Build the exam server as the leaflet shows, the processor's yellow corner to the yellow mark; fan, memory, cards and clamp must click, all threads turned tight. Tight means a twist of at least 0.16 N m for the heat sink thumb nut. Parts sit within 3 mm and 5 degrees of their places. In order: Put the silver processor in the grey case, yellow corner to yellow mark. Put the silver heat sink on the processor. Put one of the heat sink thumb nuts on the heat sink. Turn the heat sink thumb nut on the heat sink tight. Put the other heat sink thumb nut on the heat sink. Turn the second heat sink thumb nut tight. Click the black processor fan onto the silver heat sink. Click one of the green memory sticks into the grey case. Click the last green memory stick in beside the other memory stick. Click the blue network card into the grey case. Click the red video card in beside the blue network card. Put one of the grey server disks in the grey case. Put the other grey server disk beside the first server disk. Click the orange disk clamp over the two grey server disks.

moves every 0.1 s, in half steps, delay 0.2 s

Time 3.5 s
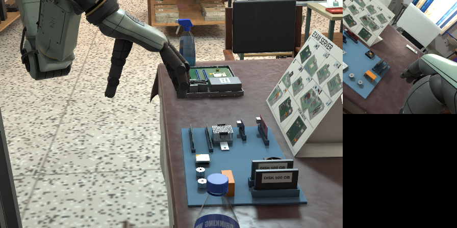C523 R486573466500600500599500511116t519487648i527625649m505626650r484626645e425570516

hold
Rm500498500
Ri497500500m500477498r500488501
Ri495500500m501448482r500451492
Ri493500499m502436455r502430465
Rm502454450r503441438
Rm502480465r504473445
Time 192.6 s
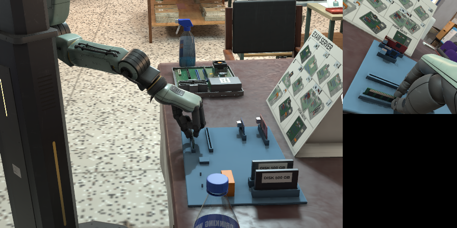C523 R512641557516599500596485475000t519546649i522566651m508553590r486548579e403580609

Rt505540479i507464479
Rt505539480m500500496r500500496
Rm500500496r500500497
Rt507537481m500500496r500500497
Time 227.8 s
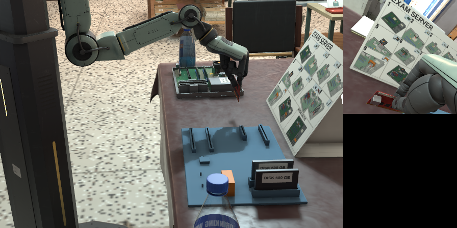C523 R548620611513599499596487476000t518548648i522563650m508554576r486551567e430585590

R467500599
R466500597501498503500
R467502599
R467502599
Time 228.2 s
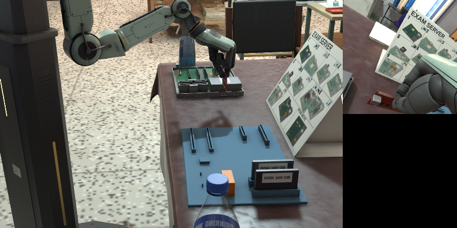C523 R541619633513599500596488476000t518548648i522563650m508554576r486551567e432585592

R467502599
R466504597502498504500
R467504596
R466506597
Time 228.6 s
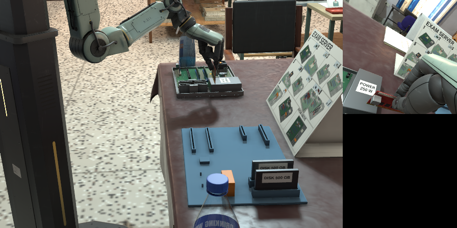C523 R533620655512599500596488477000t518548648i522563650m508554576r486551567e437584599

R466508597t509541479
R466508597501498503500
R467508596
R467510596
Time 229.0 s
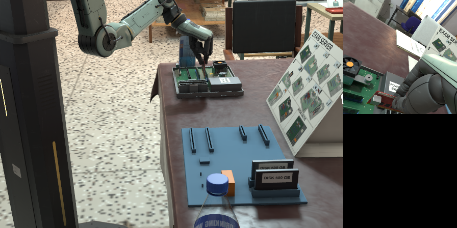C523 R525622676511599500597489477000t519548648i522563650m508554576r486551567e442582610

R467512596502498501500
R470514588
R473518576501498503500
R481520553
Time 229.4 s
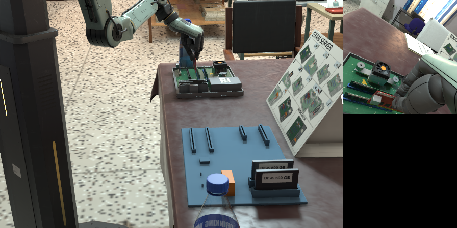C523 R518624698511599500597490478000t519548648i522563650m508554576r486551567e445578624

R490520529
R496512509
hold
hold
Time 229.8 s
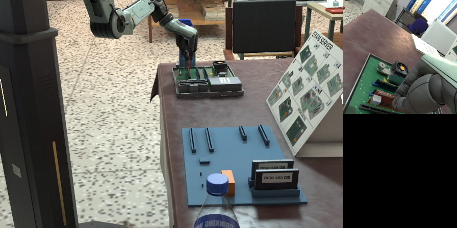C523 R514629708510600500597490478000t519548648i522563650m508554576r486551567e446575631

R500500500
R500502500
R498502499502500497500
R497504498503500492500t510541479
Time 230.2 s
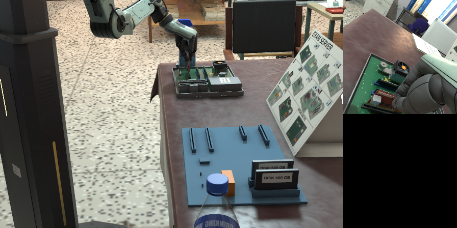C523 R514629708510600500597491479000t519548648i522563650m508554576r486551567e445575630

R496506499
R499508502
R502512501
R501512498
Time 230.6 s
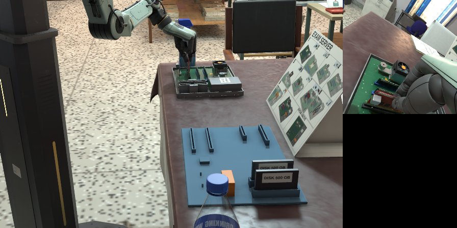C523 R513630708513599502597488478000t519548649i523562650m508554576r486551567e444576629

R501510498
R500510500
R500510500
R500510500
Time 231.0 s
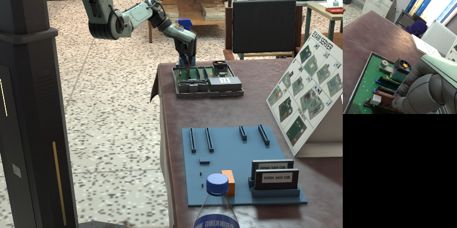C523 R514633708513599502597488478000t519548649i523562650m508554576r486551567e444576629

hold
hold
R500510500
R500516500
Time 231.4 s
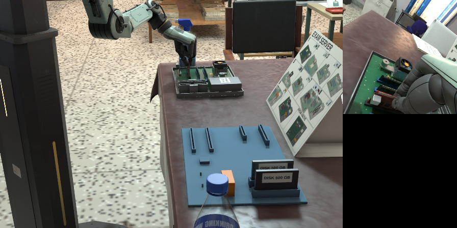C523 R514634708513599502597488478000t519548649i523563650m508554576r486551567e444576629

R498522499
R498524499
R501524498t506540479i509458475
hold
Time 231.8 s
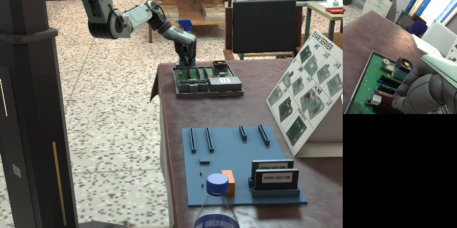C523 R514634708514599502597487478000t519549648i522563651m508554576r486551567e444575630

R501516498
R499508497
R499502497
R499496497
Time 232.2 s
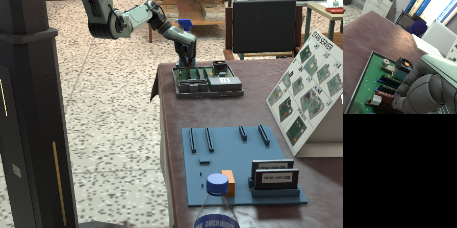C523 R514634708513599502597487478000t518549648i522562650m508554576r486551567e444576629

hold
hold
R500498500t505532486i507467484
R500500500t501511496i502488496
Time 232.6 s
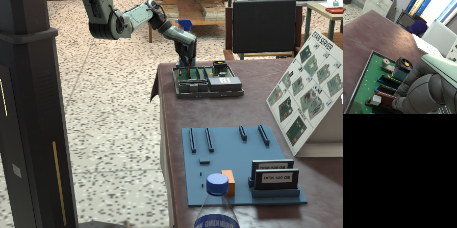C523 R514634708513599502597488478000t518548648i522562650m508554576r486551567e444576629

R499502497t500499500i500501500
hold
Ri500501500
Rt500500499
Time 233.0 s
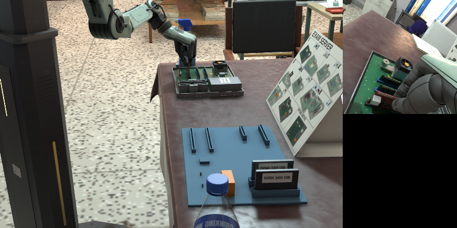C523 R514634708513599502597488478000t518545649i522563651m508554576r486551567e444576629

Rt500498499i499506500
Rt501495499i499511499m500499504r500499504
Rt501493500i498516499m500498508r500498506
R499500502t501496501i499509498m500498509r500499506
R499496502t501500501i500502500m500498505r500499507
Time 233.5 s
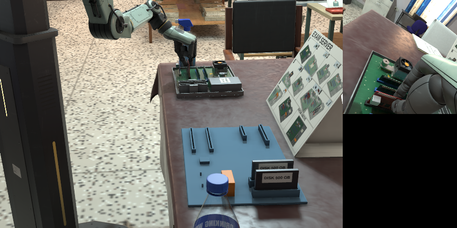C523 R514635708513599502597488478000t518542648i522568651m508553578r487550569e444576629

R501480498i500496500m500499504r500499506
R503462492t500496500i499501501m500500503r500499505
R507458468500498500500t500492500i499506500
R513464438t500489500i499510500m500501502
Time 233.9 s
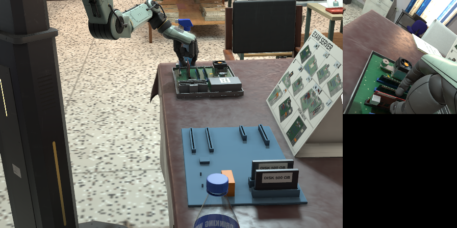C523 R514631708513599502597488478003t519540649i521573650m508551586r487549578e444576628

R518474416499498502500t500489500i499511500m500501502r500500501
R522480404499498502500t500489500i499511500
R522486399499496502500t500489500i499511500
R522490399t500488500i499511500
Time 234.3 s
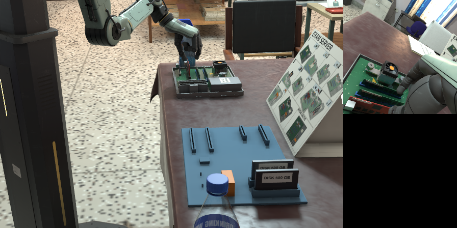C523 R517623690512599502597489480024t519526649i520587650m508552589r487548580e441581615

R522492399499498502500t500488500i500511500
R521492401499498502500t500488500i500511500
R522494399500498500500t500489500i500511500
R522494399498496499500t500489500i500511500
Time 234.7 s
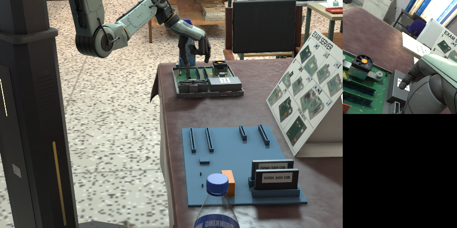C523 R522621668510599502598490483046t519512649i519601650m508552590r487548580e436584599

R522496399497496501500t500489500i500511500
R521496401t500489500i500511500
R521498401499498502500t500489499i500510499
R522498399t501492499i501507499
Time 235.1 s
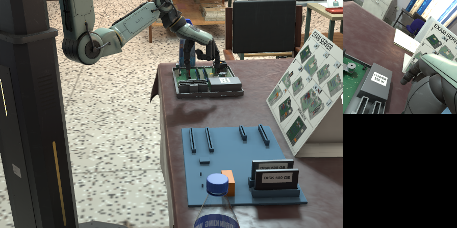C523 R527620648509600502599491486065t519499649i519614650m508552590r487548580e428585589

R522498399498498499500
R521500401498496499500i500501500
R521500401497498501500
R522500404497498501500
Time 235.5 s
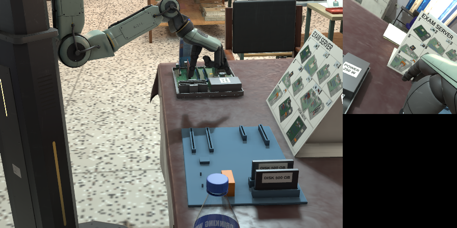C523 R531620626508600503599492488079t520489648i520621650m508552590r487548580e420584586

R522500406
R520500405497498501500
R520500402
R521500401497498501500
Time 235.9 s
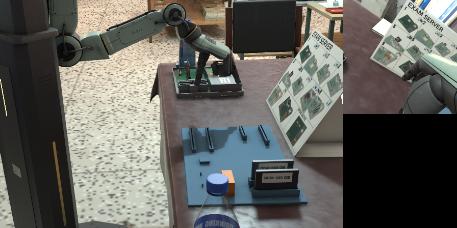C523 R536620604507600502599493490079t520489648i519622649m508552590r487548580e419584589

R522502399499496502500
R524502400
R522502399497498501500
R522502399496498502500
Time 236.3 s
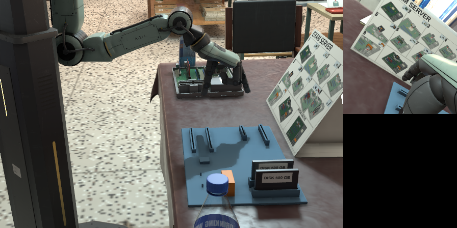C523 R542620579506600503600494493079t520489648i519622649m508552590r487548580e426585591

R521502401496498502500
R521502401497498501500
R522504399499498502500
R522504399499498502500
